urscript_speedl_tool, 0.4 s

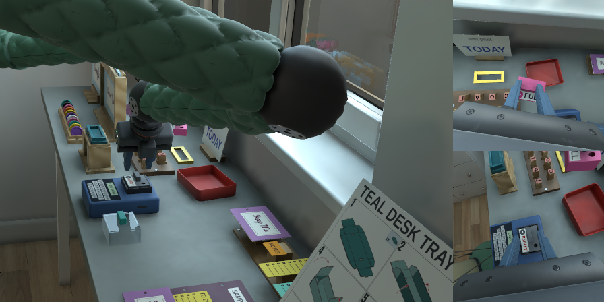R -153 562 1357, -17 84 51, 95 0 32, 36. L -83 507 1521, 53 85 4, 8 0 -100, 29. Camera 661, 2 36 93, 100 -7 0

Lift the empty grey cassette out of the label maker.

speedl(in_tool([-0.013, -0.001, 0.049, 0.00, 0.00, 0.00]), a=5) # right
rq_move(172) # right
speedl(in_tool([0.000, 0.000, 0.000, 0.00, 0.00, 0.00]), a=5) # left
rq_move(255) # left
